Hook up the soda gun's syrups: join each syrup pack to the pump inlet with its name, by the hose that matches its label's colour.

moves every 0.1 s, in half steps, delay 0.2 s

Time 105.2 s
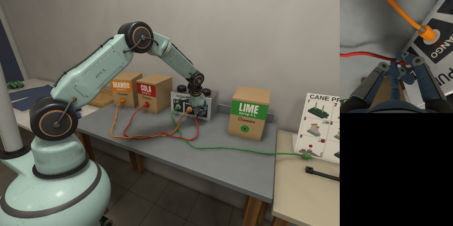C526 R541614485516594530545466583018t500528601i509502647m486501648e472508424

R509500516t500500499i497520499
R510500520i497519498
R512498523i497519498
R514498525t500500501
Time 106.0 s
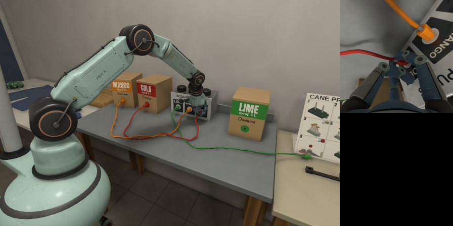C526 R542614487515594529545467583019t500528602i511500644m487496646e473510425

hold
R504498505
R498498494
R496500491
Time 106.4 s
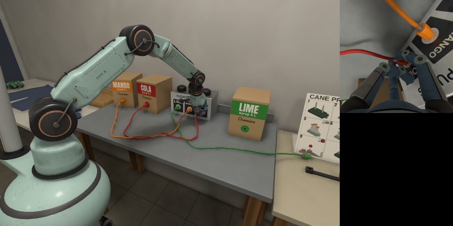C526 R542614487515594529545467583020t500528602i512499643m488495646e473510425

R496498491i496501502
R496498495i491496500
R499498498i490494500
Ri489494499
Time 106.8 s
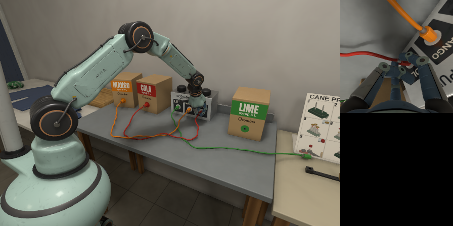C526 R541615484516594530545466583021t500528602i512508646m487504648e472508423

Ri489494496
Ri490495494
hold
hold
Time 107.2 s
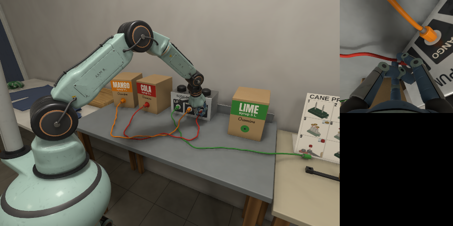C526 R541614484516594530545466583019t500528602i507504649m485504649e472507423

R502498503
R503498508
R507498512
R508498517
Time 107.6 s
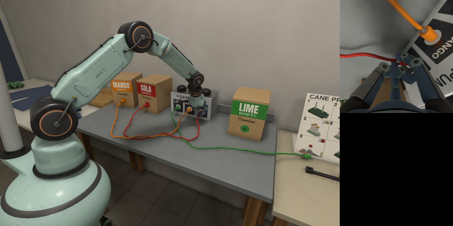C526 R541614484516594530545466583018t500528602i507503648m485504649e472508423

R510498520
R511498522i502509500
R511500522i504519501
R511500522i502522501
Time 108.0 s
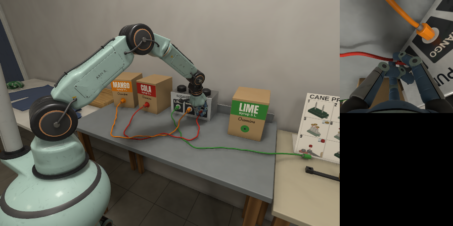C526 R542614487516594530545466583019t500528602i507494645m484496647e473510424

Ri505524503
R509498518t500500499i509526507
Ri507525508
hold
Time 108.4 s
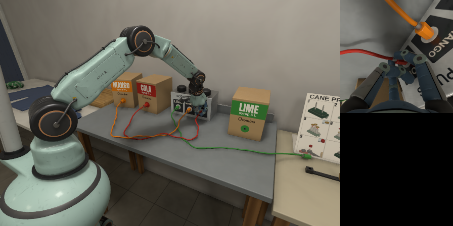C526 R542614488516594529545467583021t500528602i513497643m487493645e473511425

Ri491489498
R498498501t500500501
R496498495i491486496
R498498494i486484493
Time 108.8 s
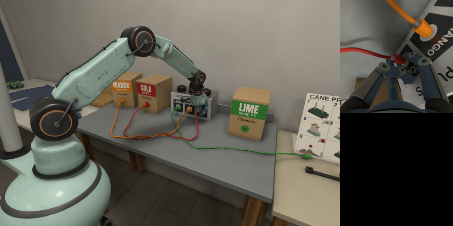C526 R543614489516594530545466583028t500528601i516514650m488489644e474511425

Ri484484491
R500498500i482485489
Ri479489487
Rt500500499i479494487
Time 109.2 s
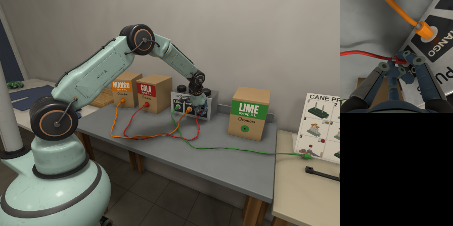C526 R542614487516594530545466583022t500528603i512502648m484494647e473510425

Ri478499488
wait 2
R506498501t500500501i508504500m498501500
Ri510505499m497502500
Ri510505499m495503500
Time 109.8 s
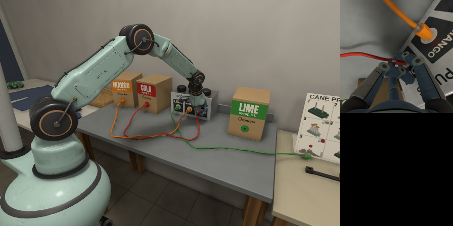C526 R542614487516594530545466583022t500528601i509502647m482495647e473510425

Ri509505500m495504501
Ri501501501m497503501
Ri497500501m503504500
Ri495500501m506506500
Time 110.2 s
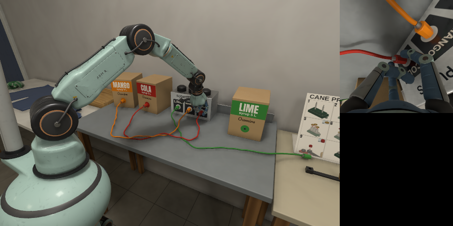C526 R543614487516594530545466583032t500528602i520507646m478497647e473510425

Ri496500500m506507499
Rm508509498
Rm511510497
Rm512510496
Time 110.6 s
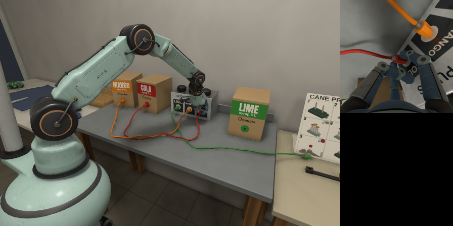C526 R543614487516594530545466583028t500528602i517508647m480503648e473510424

Ri498501499m511506496
Ri496501499m508500497
R497502500i495501498m506494498
R495504494i493500498m504488499
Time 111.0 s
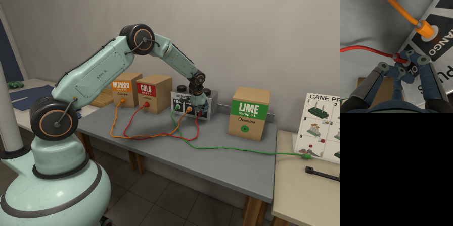C526 R543614487516594530545466582028t500528602i517508647m486513646e473510424

R492508486i492499497m502484498
R490510480m502484498
R492510479i494494497m502487497
R498508487i497492498m500501500
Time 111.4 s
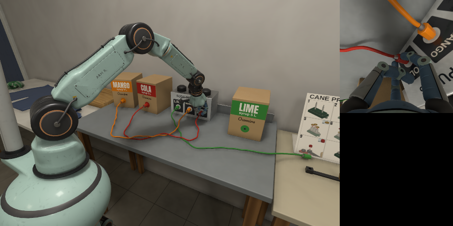C526 R542614486517594530545465583026t500528603i514511647m485505647e473509424

Ri500493499m499508501
R500502500i505499502m498511502
Ri507504503m498508501
Rt500500498i504505502m499505500
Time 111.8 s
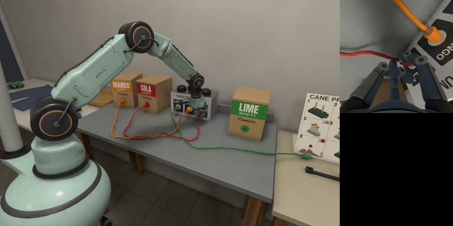C526 R541616483516594530545466583020t500528603i512503645m486501646e473508423

Rt500499497i501504500m500503500
Ri492498500m507499500
hold
hold
